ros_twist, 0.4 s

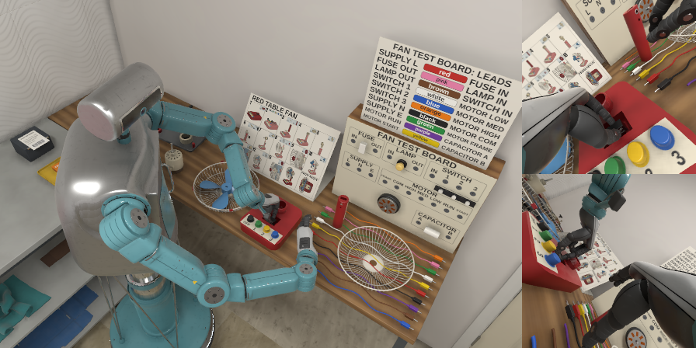R 594 -94 92, 40 59 -70, 1 76 65, 96, tips 15 -12 123, 21 106 124, 4 106 125. L 491 41 43, 7 -8 -99, -73 -69 0, 3, tips 16 -33 124, 16 -60 125, 6 -44 68. Base. Camera 265 -932 1281, 13 69 -71, 99 -16 2

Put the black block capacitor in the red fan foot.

right_twist: {linear: {x: 0.000, y: 0.000, z: 0.000}, angular: {x: 0.00, y: 0.00, z: 0.00}}
right_gripper: {position: 0.096}
right_thumb: {thumb_x: 0.000, thumb_y: 0.000, thumb_z: 0.000}
right_index: {index_x: 0.000, index_y: 0.000, index_z: 0.000}
right_middle: {middle_x: 0.000, middle_y: 0.000, middle_z: 0.000}
left_twist: {linear: {x: 0.000, y: 0.000, z: 0.000}, angular: {x: 0.00, y: 0.00, z: 0.00}}
left_gripper: {position: 0.007}
left_thumb: {thumb_x: 0.000, thumb_y: 0.003, thumb_z: 0.000}
left_index: {index_x: 0.000, index_y: -0.003, index_z: -0.001}
left_middle: {middle_x: 0.000, middle_y: 0.000, middle_z: 0.000}
cmd_vel: {linear: {x: 0.000, y: 0.000}, angular: {z: 0.000}}
